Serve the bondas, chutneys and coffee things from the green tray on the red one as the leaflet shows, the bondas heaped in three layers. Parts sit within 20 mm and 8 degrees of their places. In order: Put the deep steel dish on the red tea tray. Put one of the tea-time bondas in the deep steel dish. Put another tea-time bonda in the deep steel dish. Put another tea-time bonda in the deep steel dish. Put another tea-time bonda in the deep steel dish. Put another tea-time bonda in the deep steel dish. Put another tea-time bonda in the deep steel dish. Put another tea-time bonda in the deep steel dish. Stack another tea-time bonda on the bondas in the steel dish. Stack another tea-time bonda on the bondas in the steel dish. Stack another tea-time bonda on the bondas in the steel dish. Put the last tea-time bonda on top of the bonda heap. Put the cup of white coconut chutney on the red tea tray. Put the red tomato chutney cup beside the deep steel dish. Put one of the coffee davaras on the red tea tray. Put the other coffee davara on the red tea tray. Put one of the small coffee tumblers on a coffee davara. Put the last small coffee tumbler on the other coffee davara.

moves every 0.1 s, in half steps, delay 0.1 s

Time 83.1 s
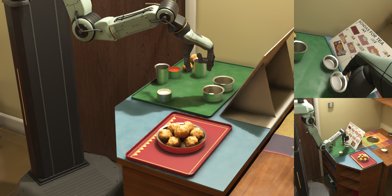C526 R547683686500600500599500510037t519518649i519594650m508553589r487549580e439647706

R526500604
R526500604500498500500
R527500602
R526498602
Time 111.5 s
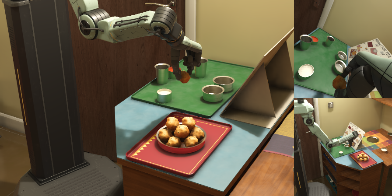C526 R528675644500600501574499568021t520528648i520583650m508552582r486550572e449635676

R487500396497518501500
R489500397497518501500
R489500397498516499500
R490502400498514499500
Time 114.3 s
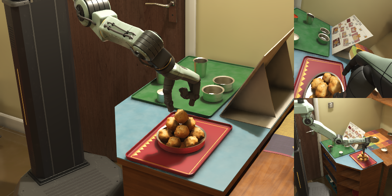C526 R523677597500600500588500548037t520517648i520594650m508552588r486548578e452615650

R500480500
hold
hold
hold
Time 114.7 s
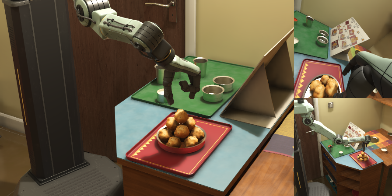C526 R523673597500600500588500548037t519517648i520595650m508552589r487548579e452615650

Rt500499500i500502500m500500501
Rt500493501i502509501m499501513
Rt500482501i505520501m498514538
Rt500477500i507521500m499549554
Rt500478498i507517499m501563545
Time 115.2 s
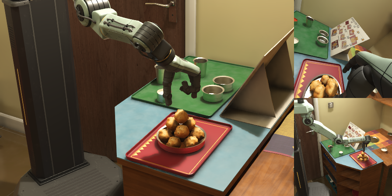C526 R523673597500600500588500548082t519497649i525616651m506581640r487548579e452615650

Rt500486498i506509499m502551520
Ri504507499m501530503
Rm500514499
Rm500508500
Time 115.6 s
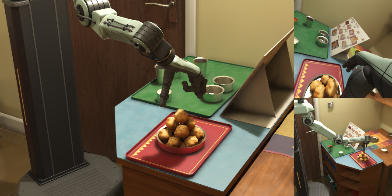C526 R523673597500600500588500548115t519487648i530624650m508623650r487548579e452615650

R498500508500502500500t500507501i500497500m500494500
R497504521500506500500t500511501i500494500m500488500
R495510538500510500500t500512501i500492500m500488500
R492514560500514500500t500511500i501493499m500491500
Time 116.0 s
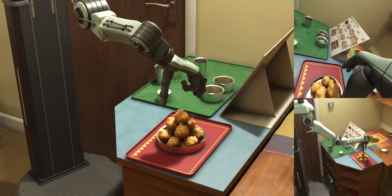C526 R522674602500600500590500544098t520498649i530616651m508614650r487548579e450621655

R489516572500518500500t500510500i501492499
R488518578500522500500t500504500i500491500m500495500
R488520583500526500500t500504500i500496500m500495500
R490522588502530501500t500499500i500501500m501500500
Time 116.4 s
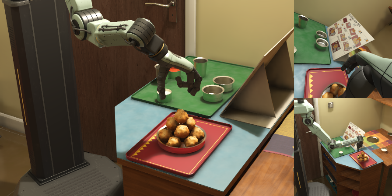C526 R520678619500600499596500528082t520506649i531606650m508607650r487548579e441637673

R488522592502534501500t500504500i500499500m500499500r500500499
R487522593500534500500t500499500i500501500m500499500r499500500
R487522593501534498500m500499500
R487522593501534498500t500503500i500499500m500498500r500500499
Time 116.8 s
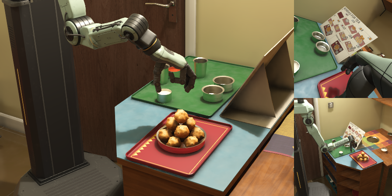C526 R517682639500600500600500501081t520506649i531607650m508606650r486548579e430647694

R487524596500534500500t500505500i500498500m500498500r500500497
R486524598500532500500r500500496
R486524598500530500500t500498500m500499500r500500502
R487526593502528501500t500497500i500499500m500501500
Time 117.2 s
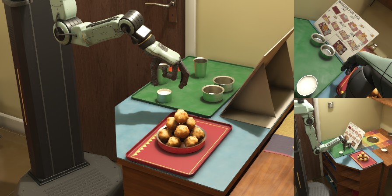C526 R514688661500600499597500476075t520510649i531606650m508604650r486548576e415652712

R487528584502522501500
R491530561501514498500
R495530538
R498518520
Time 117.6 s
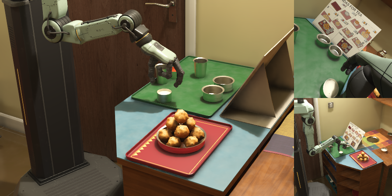C526 R511694676500600500593500464078t520508649i531605650m508605650r486548580e405652718

R501506507
hold
hold
R498526499t500501500m500499500
R500552500t500504500i500497500m500495500
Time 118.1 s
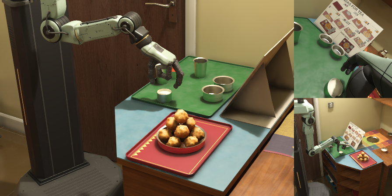C526 R512695676501600500594499465078t520508649i531605650m508605650r486548580e404652719

R500556500i500496500
R499546502t500504500i500496500m500495500
R499526502t500504500i500496500m500495500
Rt500504500i500496500m500495500
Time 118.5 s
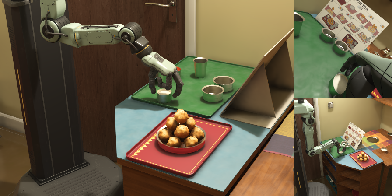C526 R511707676500600500594500465069t520512649i531601650m508600650r486548580e404652719

Rt500504500i500496500m500495500
Rt500504500i500495500m500495500
Rt500504500i500495500m500495500
Rt500504500i500495500m500495500
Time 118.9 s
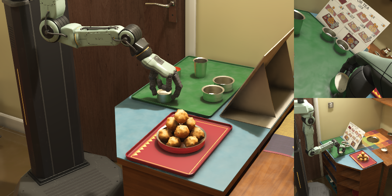C526 R511707676500600500594500465058t520517649i531595650m508593650r486548580e403652719

Rt500504500i500495500m500495500
Rt500499500i500494500m500499500
Ri500494500
Rt500503499i500499499m500498499
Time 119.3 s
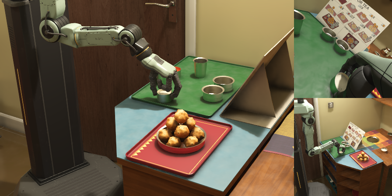C526 R511707676500600500594500465054t520517649i531590650m508590650r486548580e403652719

Rt500509499i500499499m500496499r500500498
Rt500511499i500499499m500496499r500500496
R500492500i499497500
R500482500i499496500m500495499r500500496
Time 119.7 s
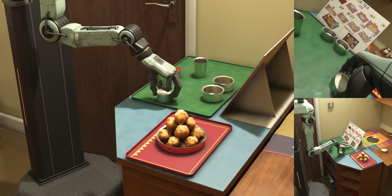C526 R511707676500600500594500465052t520519649i531590650m508590650r486549577e403652719

R500472500r500500497
R500466500r500500497
R501462498r500501497
R501462498
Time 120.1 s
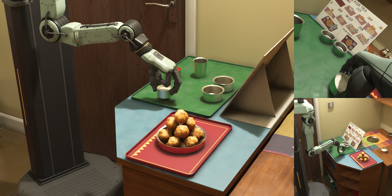C526 R511700676501600500594500465051t520519649i530590650m508589650r486549573e404652719

R500476500r500501497
hold
Rt501508499r500501497
hold
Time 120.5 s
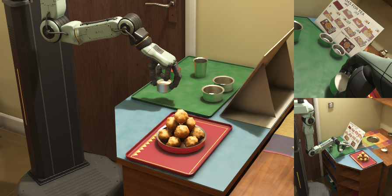C526 R511696676500600500594500465051t520519649i530590650m508589650r486550569e404652719

R501500498
R508496486499502502500r500501499
R518492471
R531492453500504500500
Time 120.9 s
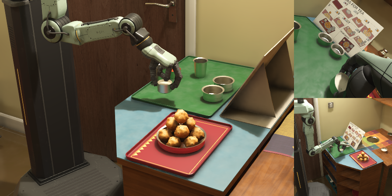C526 R513695673500600500593500464051t520519649i530590650m508589650r486551568e408652717

R540496437500506500500
R545496429500508500500
R547498425500510500500
R547498425500510500500
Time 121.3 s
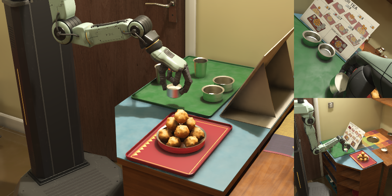C526 R523695658500600501591501459051t520519649i530590650m508589650r486551568e421651709

R547498425498510499500
R547498425498512499500
R548498423498512499500
R549498424498510499500
